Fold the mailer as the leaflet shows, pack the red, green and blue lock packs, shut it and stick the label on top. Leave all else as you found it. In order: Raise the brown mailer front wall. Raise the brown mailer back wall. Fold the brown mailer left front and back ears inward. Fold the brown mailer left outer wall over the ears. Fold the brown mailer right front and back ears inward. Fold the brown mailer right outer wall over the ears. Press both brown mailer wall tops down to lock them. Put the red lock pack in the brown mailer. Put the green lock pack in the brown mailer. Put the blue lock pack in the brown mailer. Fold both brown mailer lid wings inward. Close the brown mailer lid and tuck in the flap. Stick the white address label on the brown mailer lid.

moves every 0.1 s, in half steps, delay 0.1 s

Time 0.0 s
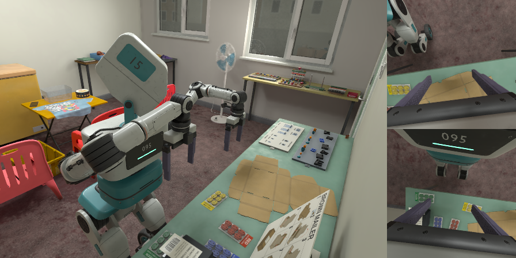C525 R494637433500600500559500581128e450583374 L560658523500600500559500581128e510601579

hold
R500496500 L500496500
R500486500e500486500 L500486500e500486500
R500472500e500470500 L500472500e500470500
R500460500e500460500 L500460500e500460500
R500452500e500456502 L500452500e500458500
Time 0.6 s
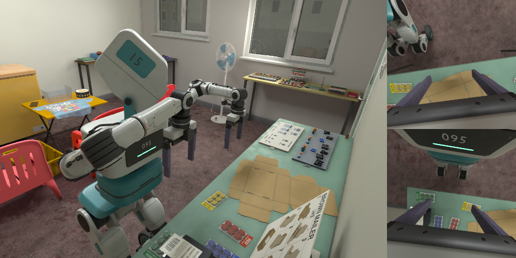C525 R494632433500600500559500581128e450580374 L560654523500600500559500581128e510598579

R500448500e500454502 L500448500e500456498
R500454500e500456502 L500454500e500456500
R500460500e500458500 L500460500e500458500
R500458500e500458500 L500458500e500458500
R500456500e500458500 L500456500e500458500
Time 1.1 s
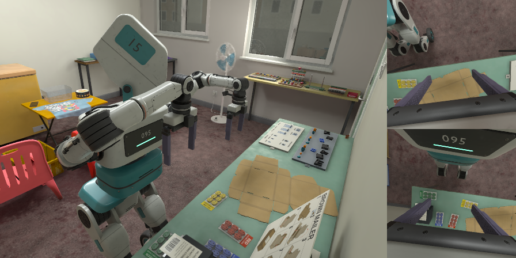C525 R494619433500600500559500581128e449568374 L560641523500600500559500581128e510586579

R500458500e500460500 L500458500e500458500
R500462500e500460500 L500462500e500460500
R500462500e500460500 L500462500e500460500
R500462500e500460500 L500460500e500460500
R500462500e500460500 L500460500e500460500
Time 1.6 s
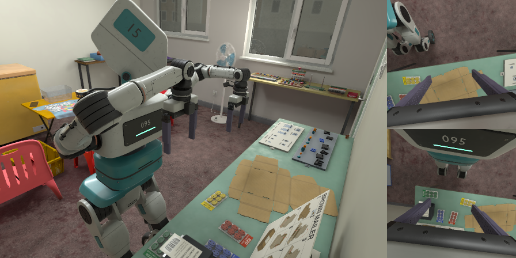C525 R494608433500600500559500581128e449556374 L560630523500600500559500581128e510574579

R500464500e500462498 L500466500e500462500
R500474500e502466496 L500476500e500466502
R500488500 L500488500e500480502
hold
hold
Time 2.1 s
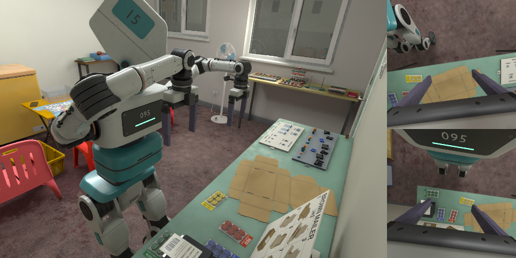C525 R494602433500600500559500581128e450547374 L560623523500600500559500581128e510565579

hold
L500498500
hold
B500500502
B500500507
B501500514
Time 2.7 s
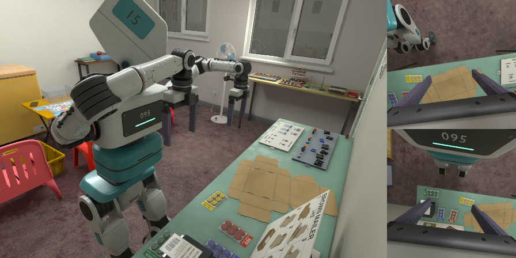C525 R494602433500600500558500581128e450547374 L560623524500600500558500581128e510565579

B501500521
B501500527
L500500502 B501500533
B502500539
B502500545
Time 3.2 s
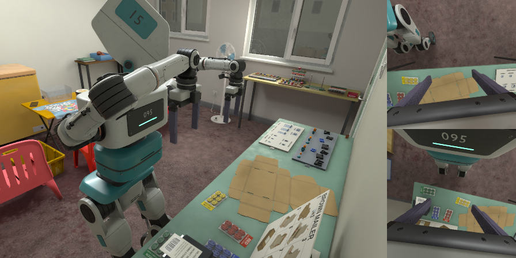C525 R498602440500600500550500587128e459547376 L555623536500600500550500587128e501565586

B502500550
R500500502 L498500500 B503500555
B503500559
B503500564
L500500502 B503500568
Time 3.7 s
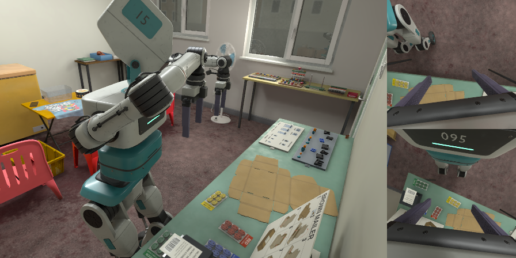C525 R505602454500600500531500595128e479547383 L540623559500600500531500595128e479565597

L498498502 B503501572
B503501575
B504500578
B504500580
L500500500 B504500582
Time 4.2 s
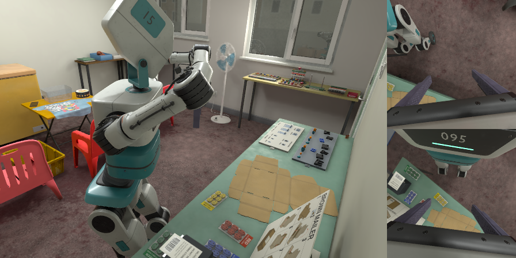C525 R509602475500600500504500600128e503547399 L514623587500600500504500600128e445565605

B503500583
B503500584
B504501585
B504501585
B504500584
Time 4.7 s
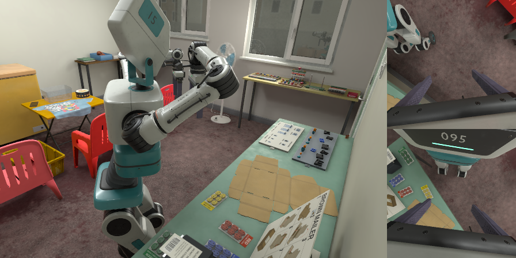C525 R507602499500600500472500596128e525547425 L476623606500600500472500596128e405565602

B504500583
B504500581
B503500579
B503500577
B503500574
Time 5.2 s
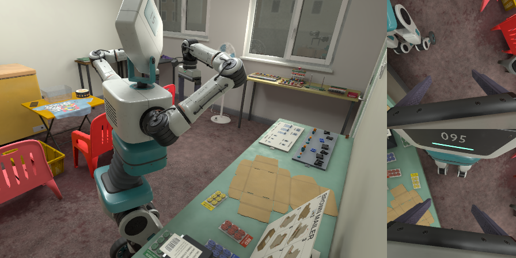C525 R497602521500600500444500583128e537547456 L435623613500600500444500583128e369565587

B503500571
B503501567
B503501563
L500500500 B503500558
B503500553
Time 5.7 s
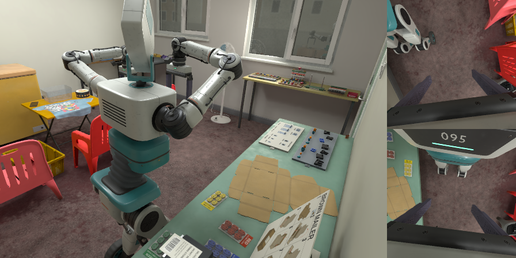C525 R484602536500600500425500566128e540547484 L400623609500600500425500566128e342565567

B502500548
B502500543
L500500500 B502500537
L502500500 B501500531
R502500500 B501500525
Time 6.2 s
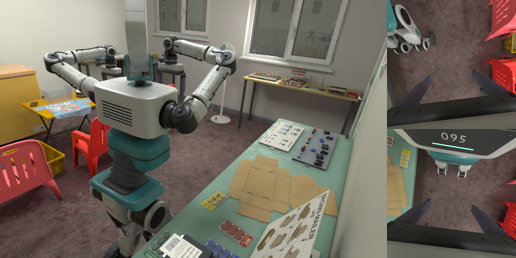C525 R474602543500600500415500552128e537547503 L380623602500600500415500552128e329565549

B501500518
B501500512
L502500502 B500500506
B503500501
B512500499
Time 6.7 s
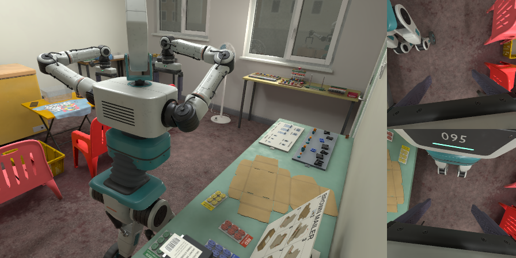C525 R471602545500600500412500548128e536547509 L374623599500600500412500548128e324565543

R502500502 B523500500
B534500500
B543500500
B551500499
B558500499
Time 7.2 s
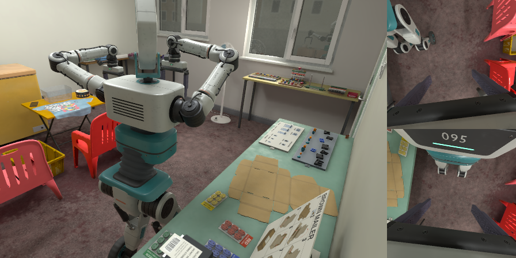C525 R479601560500600500412500548128e543547521 L382623614500600500412500548128e331565556

B563500500
B565500500
B566500499
B566500499
B564500499
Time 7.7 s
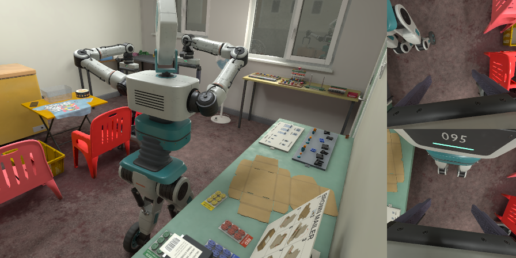C525 R496601590500600500413500548128e559547550 L399623645500600500412500548128e348565586

B560500500
B554500500
B546500500
B537500499
B528500499
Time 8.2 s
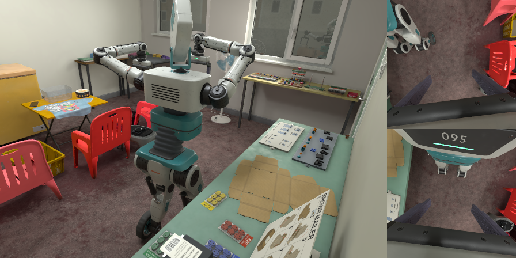C525 R511602617500600500413500549128e574547578 L414623671500600500412500548128e363565613

B517500500
B507500500
B501500497
B499500491
B500500484
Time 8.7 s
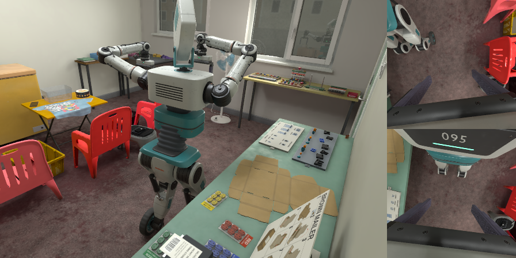C525 R514601622500600500413500549128e578547585 L417623677500600500413500549128e367565621

B502500478
L502500502 B502500472
B502500466
B502500460
B502500455
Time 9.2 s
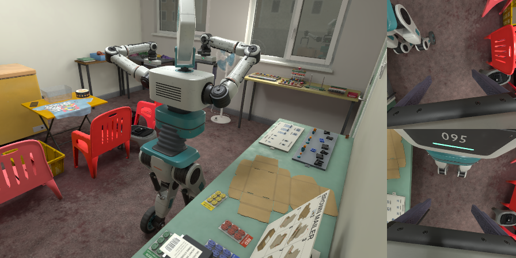C525 R521601618500600500418500558128e581547576 L431623683500600500418500558128e374565632

R502500500 L502500500 B502500449
B503500444
B503500440
B503499435
B503499431
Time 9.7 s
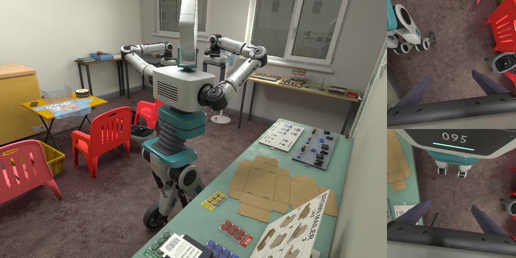C525 R535601610500600500432500573128e584547557 L460623692500600500432500573128e393565653

B503500428
L502500500 B503500425
B503500421
B504500419
B504500418
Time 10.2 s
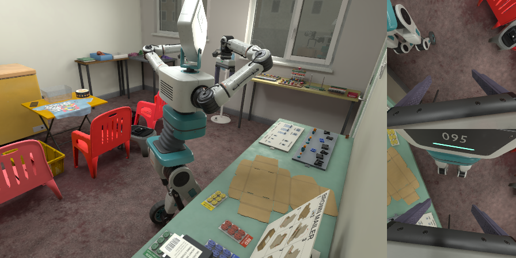C525 R550601593500600500456500590128e583547529 L501623694500600500456500590128e425565674

B504500417
B504499415
R500500498 B504499415
B503500415
B503500416
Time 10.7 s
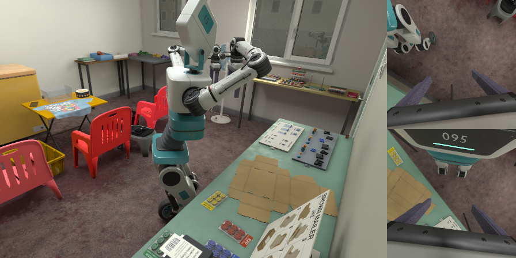C525 R561601571500600500486500599128e572547500 L546623682500600500486500599128e468565687

B504500417
B504500419
B503500421
B503499423
B503499426
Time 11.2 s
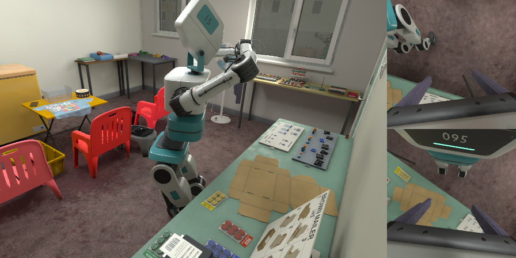C525 R564601548500600500517500599128e552547477 L583623657500600500517500599128e511565687

B503500430
B503500434
B503500438
B503500442
R500500500 B503500447
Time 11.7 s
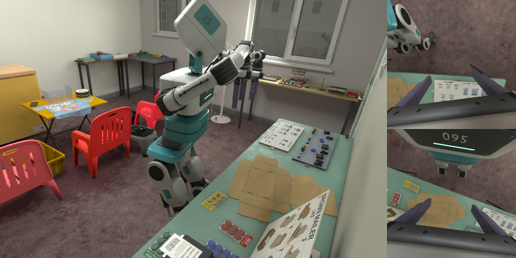C525 R560601528500600500541500591128e531547462 L607623629500600500541500591128e546565676

R500500502 L500500502 B502500452
B501500458
B501500464
B502500470
L500500500 B502500476
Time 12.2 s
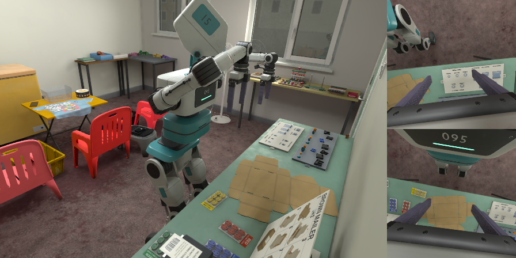C525 R556601517500600500556500583128e515547456 L619623609500600500556500583128e566565664

B501500482
R500500502 L498500502 B500500488
hold
L500500502
hold
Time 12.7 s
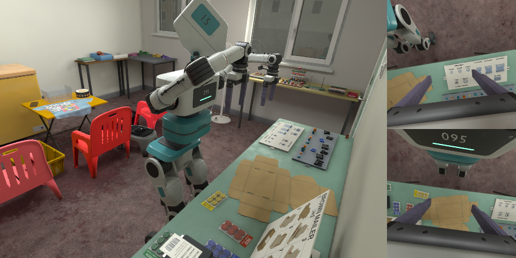C525 R554601513500600500560500580128e509547454 L621623602500600500560500580128e573565659

hold
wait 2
R500502504502500500500
R503506510506498501500
R506510517512498501500
R509514527518498500500
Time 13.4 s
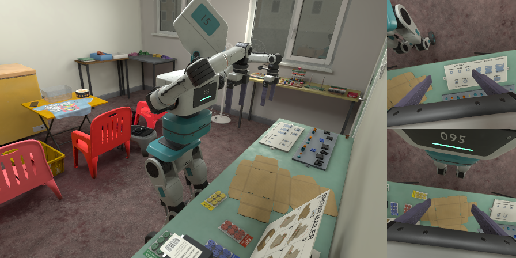C525 R555602515500600503559498581128e510548454 L621623603500600500560500580128e573565659

R510516535524496501500e507522487
R513516543528496503500e508526485
R516516551534498502500e510536481
R518514558540498500500e512544479
R521512562544498499500e511554475
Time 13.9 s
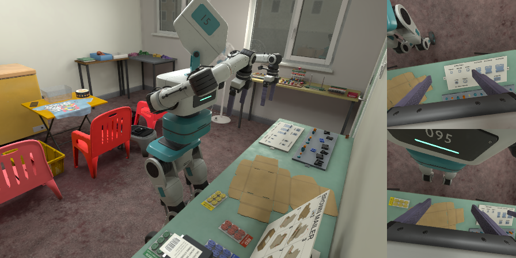C525 R558607526498596529557477579128e512555450 L621623603500600500560500580128e573565659

R525504566548502499500e511558475
R532498569552504500500e509564475
R537490566556508498500e505568475
R547482559560514497500e501576474
R554476550562518497500e499582476
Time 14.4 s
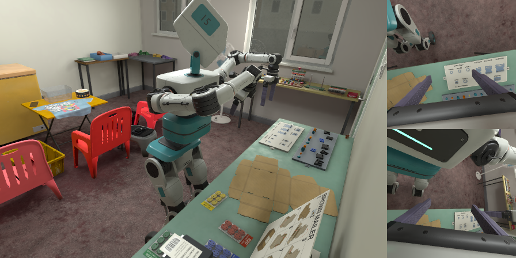C525 R567606544501571570559443557128e515571444 L621623603500600500560500580128e573566659

R564472537562522499500e498584480
R575472522562530499500e492594481
R587476503560538499500e486598485
R596486479559544502500e479598488
R604500454557550506500e473598493
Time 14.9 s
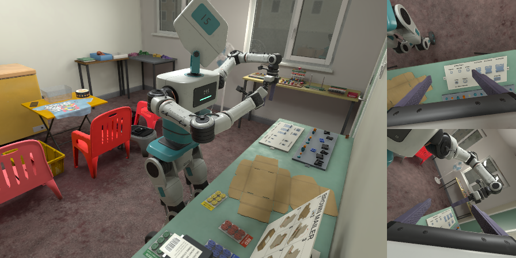C525 R587600550525522594566425500128e514595439 L621623603500600500560500580128e573565659

R605520430551556508500e466600498
R605546408546562515500e460598502
R604572386545568525500e458590507
R607592360553570544500
R613600333574570568500
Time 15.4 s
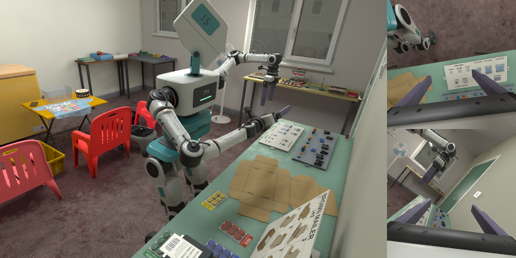C525 R615612526573491568556451433128e505621439 L621623602500600500560500580128e573566659

R607590323593566578500
R592574331600560572500
R571560343599558562500
R552558353598560552500e522468500
R535556361597562544500e524464499
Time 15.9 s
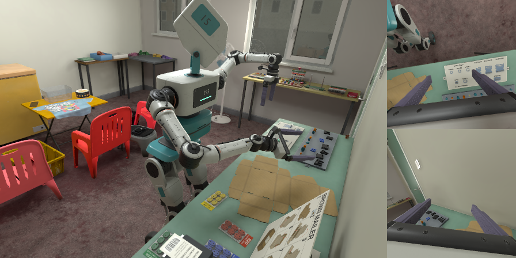C525 R639633481598514516507551415128e504623440 L621623603500600500560500580128e573566659

R520556369595564538500e522468502
R505556377592566534500e522466502
R490556390588568529500e522464502
R477552404583570525500e518466502
R469548415577572522500e519468504
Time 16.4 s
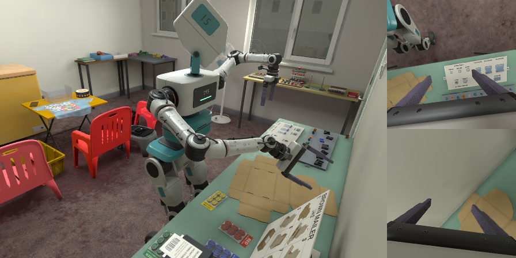C525 R641650448587546483453588497128e510615440 L621623603500600500560500580128e573566659

R462542428572572518500e517470504
R456538444566570517500e515474504
R453532457562568515500e515472504
R454524467556566512500e510470503
R455518477551562510500e512470503
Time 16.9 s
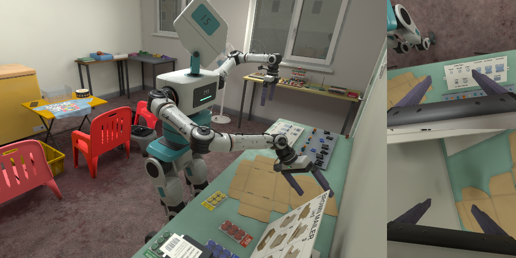C525 R630660432561574473467555577128e514607441 L621623603500600500560500580128e573566659

R456514487545558511500e511478505
R461508494541552512500e513480507
R464504500537548510500e511480505
R468502501531544509500e504484504
R470500503527538509500e504484504
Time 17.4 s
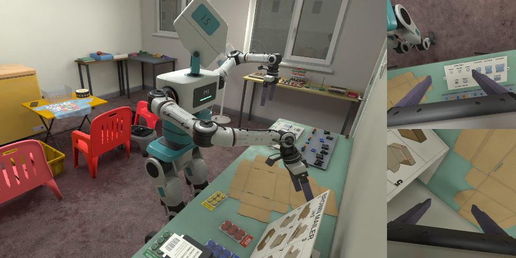C525 R619663430541589480510518598128e516601441 L621623603500600500560500580128e573566659

R476498505523532508500e504488504
R481496506517526506500e506492503
R485498506513520505500e504492502
R490498503510516503500e504492502
R492498501506510503500
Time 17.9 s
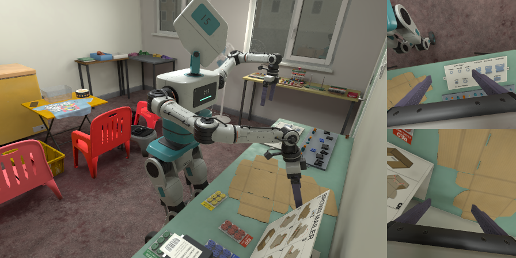C525 R614662431532594486535502594128e517598442 L621623603500600500560500580128e573566659

R496498502
hold
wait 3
L502502500
R500500500502500500500 L506506497496496500500
L513514495492494501500e508522503
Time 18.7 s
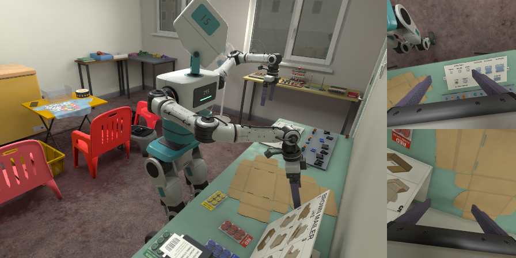C525 R613662431530595487538501593128e517597442 L621623603500600500560500580128e573566659

L519520494490492503500e517536504
L525528489488488503500e521546504
L529536485488486503500e526552499
L532544476487484505500e532560495
L537552468485484508500e537566488
